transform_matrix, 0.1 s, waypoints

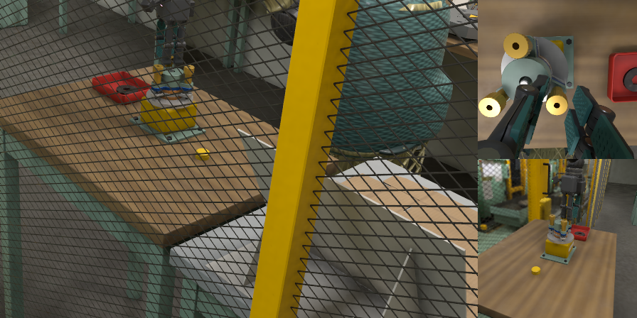R 656 -182 176, 1 0 -100, -41 -91 0, 31. Camera 1785 897 726, -71 -53 -46, -64 76 12
matrix: 0.913 -0.407 0.007 0.656 -0.407 -0.913 -0.001 -0.182 0.007 -0.002 -1.000 0.176; gripper: 0.031

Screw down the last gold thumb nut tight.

matrix: 0.883 -0.470 0.007 0.655 -0.470 -0.883 -0.001 -0.182 0.007 -0.002 -1.000 0.176; gripper: 0.000
